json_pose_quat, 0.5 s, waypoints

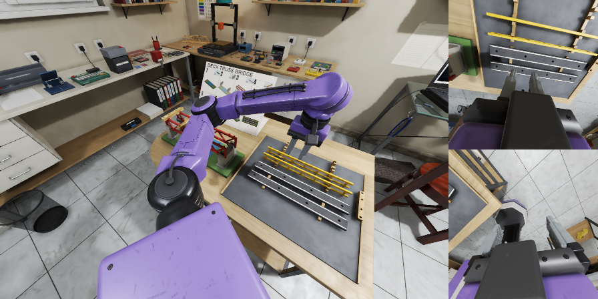R 398 -256 243, 0 0 -100, -1 -100 0, 94. L 461 256 171, -2 1 -100, 45 -89 -1, 30. Head 62 47. Camera 88 71 549, 32 60 -73, 88 -47 0
{"right": {"position": [0.398, -0.256, 0.243], "rotation": [0.001, -1.000, 0.005, -0.001], "gripper": 0.094}, "left": {"position": [0.461, 0.256, 0.171], "rotation": [0.006, -0.973, -0.231, 0.007], "gripper": 0.030}, "head": [1.083, 0.819]}

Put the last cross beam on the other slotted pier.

{"right": {"position": [0.398, -0.256, 0.242], "rotation": [0.002, -1.000, 0.005, 0.000]}, "left": {"position": [0.578, 0.096, 0.117], "rotation": [-0.001, -0.972, -0.235, 0.001]}, "head": [1.080, 0.819]}
